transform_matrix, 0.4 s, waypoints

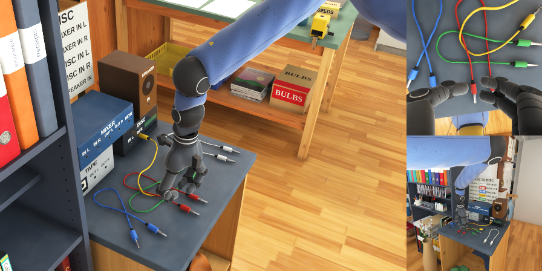R 756 -229 46, 4 2 -100, -25 -97 -3, 21, tips 0 -23 159, 15 21 160, -15 21 160. Base. Camera 371 527 873, 32 -74 -60, -89 -44 7
matrix: 0.968 -0.249 0.037 0.756 -0.250 -0.968 0.021 -0.229 0.030 -0.029 -0.999 0.046; gripper: 0.021; thumb: 0.000 -0.023 0.159; index: 0.015 0.021 0.160; middle: -0.015 0.021 0.160
base: 0.000 0.000 0.000

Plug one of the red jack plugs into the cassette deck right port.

matrix: 0.996 -0.083 -0.027 0.747 -0.083 -0.997 0.002 -0.219 -0.027 0.001 -1.000 0.004; middle: -0.015 0.021 0.161
